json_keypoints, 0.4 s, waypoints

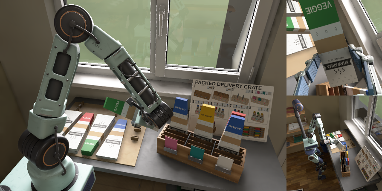R 374 -200 267, 69 43 -58, 69 -16 70, 75. Base. Camera -342 -384 846, 82 18 -55, 21 -98 -1
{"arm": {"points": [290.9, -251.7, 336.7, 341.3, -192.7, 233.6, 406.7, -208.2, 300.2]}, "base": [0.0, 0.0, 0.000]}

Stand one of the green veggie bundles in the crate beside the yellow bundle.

{"arm": {"points": [254.2, -321.7, 346.9, 331.0, -259.0, 265.3, 379.7, -312.5, 321.3]}, "base": [0.0, 0.1, 0.000]}
